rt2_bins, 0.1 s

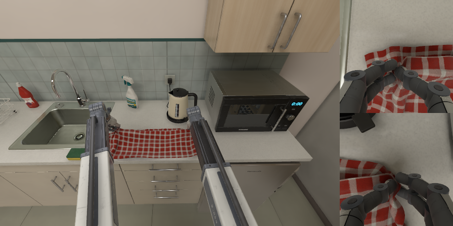R 761 -37 54, 43 -12 -90, 17 -96 20, 0, tips 0 -8 145, 12 7 146, -12 6 146. L 647 469 90, 38 7 -92, 17 -99 0, 0, tips 0 7 145, 12 -7 146, -12 -8 147. Camera 46 15 763, 76 13 -63, 16 -99 0

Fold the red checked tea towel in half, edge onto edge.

0 132 130 121 129 130 126 255 128 128 128 128 128 128 128 128 128 130 130 126 129 129 128 254 128 128 128 128 128 128 128 128 128
